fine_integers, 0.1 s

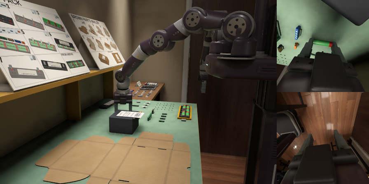R 115 -643 54, 0 -1 -100, 2 -100 1, 72. L 563 -20 24, 5 -20 -98, 96 29 -1, 64. Base. Camera 226 1053 384, 23 -95 -21, -97 -23 1
11484,-64274,5403,31319,241,36,7174,56290,-1959,2421,17772,23867,-1892,6374,0,0,0

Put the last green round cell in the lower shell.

11473,-64276,5405,31307,242,52,7174,56104,-1979,2963,17830,23834,-1899,5377,0,0,0
